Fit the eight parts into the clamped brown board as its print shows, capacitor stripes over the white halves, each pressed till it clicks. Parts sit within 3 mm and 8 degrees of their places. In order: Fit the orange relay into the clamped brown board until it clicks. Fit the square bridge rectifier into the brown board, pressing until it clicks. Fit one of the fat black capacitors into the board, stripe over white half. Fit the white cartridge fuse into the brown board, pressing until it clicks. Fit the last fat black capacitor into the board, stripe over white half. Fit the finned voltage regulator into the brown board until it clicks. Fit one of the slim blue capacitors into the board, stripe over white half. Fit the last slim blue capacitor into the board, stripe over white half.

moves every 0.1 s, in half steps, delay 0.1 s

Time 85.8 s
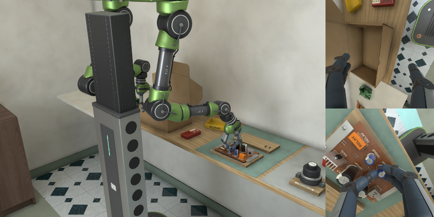C521 R580710641495600500402495483008t500488645i512512646m488513646e489636603 L473674729536587534437550441126t500575645i512426647m488426647e401623662

hold
R500506500t500511495i500490496m500490496
R500514500t500523488i500481491m500481491
R500522500t500533478i500471484m500472484
R499528498t500533478i500471484m500471484
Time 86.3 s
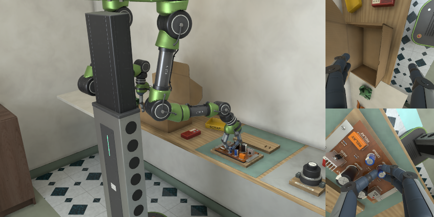C521 R580711641495600500402495483005t500490644i512511645m488512645e489636604 L473673729536587534437550441126t500575645i512426647m488426647e401623662

R497534499
R497538499t500532478m500472486
hold
hold
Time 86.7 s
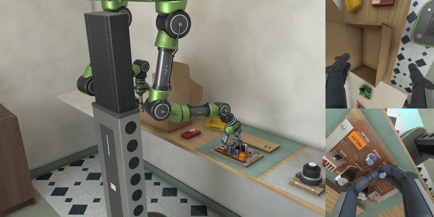C521 R580712641496600500402496483004t500491643i512511645m488513645e490636604 L472673729536587534437550441126t500575645i512426647m488426647e401623662

R496522497
R496508497
R496500497
R496496497
R496496500
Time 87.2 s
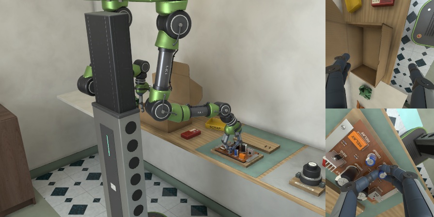C521 R581712641495600500402495483004t500491643i512511645m488513645e490636604 L473674729536587534437550441126t500575645i512426647m488426647e401624662

R496496500
hold
R497496499
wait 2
R497498499t500525485i500479490m500478490
Rt500509496i500492497m500492497
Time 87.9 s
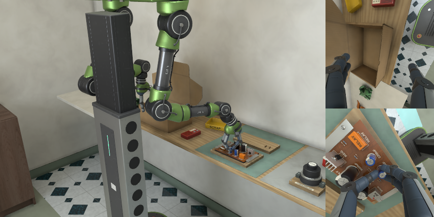C521 R580711641495600500402495483005t500490643i512511646m488513645e489636604 L473673729536587534437550441126t500575645i512426647m488426647e401623662

Rt500499500i500501500m500501500
R497494499t500498500i500502500m500502500
R497478499t500498500i500503500m500503500
R497454499t500497499i500504500m500504500
R500414500t500487500i500515500m500514500
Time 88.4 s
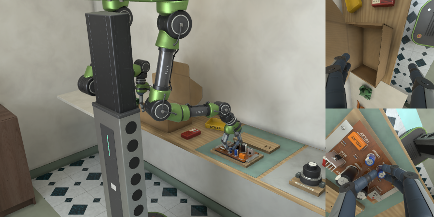C521 R580710641495600500402495483012t500486644i512514646m488516646e488636603 L473673729536587534437550441126t500575645i512426647m488426647e401623662

R497378499t500475501i500522501m500521501
R491352500i500520501
R477346499i500513500
R448372500t500495501m500505500
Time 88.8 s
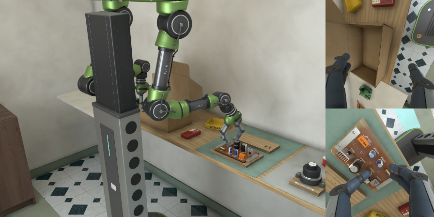C521 R580695641495600500402495483050t500466645i512532647m488533647e487635602 L473673729536587534437550441126t500575645i512426647m488426647e401623662

R423408500
R416448499
R429474499
R453490498
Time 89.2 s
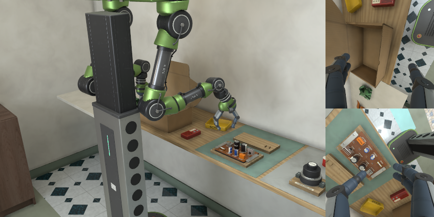C521 R571679642495600500402495483060t500461646i512538647m488537647e481633597 L473674729536587534437550441126t500575645i512426647m488426647e401623662

hold
hold
hold
hold
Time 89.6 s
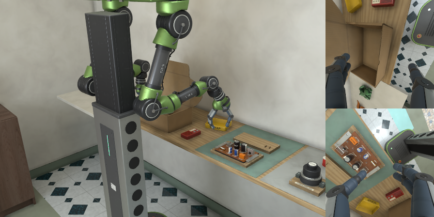C521 R565677641495600500402495483060t500461646i512538647m488538647e478631593 L473673729536587534437550441126t500575645i512426647m488426647e401623662

hold
hold
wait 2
R503502501
hold
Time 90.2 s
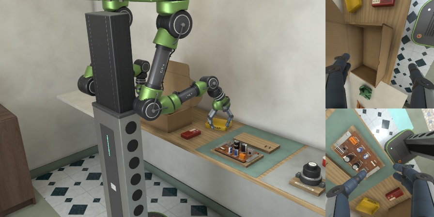C521 R565677641495600500402495483060t500461646i512538647m488538647e478631593 L473673729536587534437550441126t500575645i512426647m488426647e401623662

hold
R500500500
hold
hold
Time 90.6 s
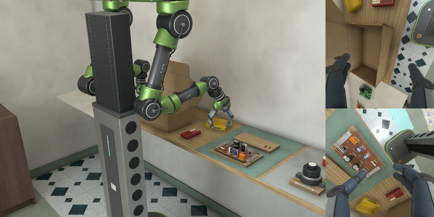C521 R565678641495600500402495483060t500461646i512538647m488538647e478631593 L473673729536587534437550441126t500575645i512426647m488426647e401623662

hold
hold
hold
hold
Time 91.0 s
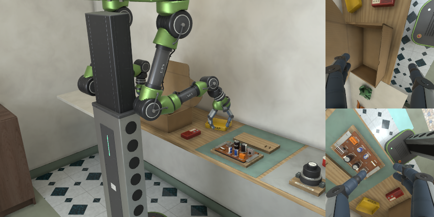C521 R565678641495600500402495483060t500461646i512538647m488538647e478631593 L473673729536587534437550441126t500575645i512426647m488426647e401623662

hold
hold
hold
hold
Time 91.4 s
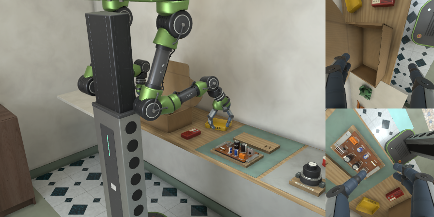C521 R565678641495600500402495483060t500461646i512538647m488538647e478631593 L473673729536587534437550441126t500575645i512426647m488426647e401623662

done
